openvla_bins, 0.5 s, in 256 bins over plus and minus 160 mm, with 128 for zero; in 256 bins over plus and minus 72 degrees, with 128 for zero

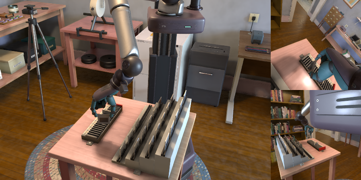R -128 98 1027, -1 86 51, -100 -1 -1, 29, tips 15 16 124, 15 76 125, 6 44 66, -10 41 59, -21 41 53. Base. Camera 720, 2 -86 -51

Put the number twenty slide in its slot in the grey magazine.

102 151 124 127 149 141 38 128 128 128 128 128 128 128 128 128 128 128 128 128 128 128 128 128 128
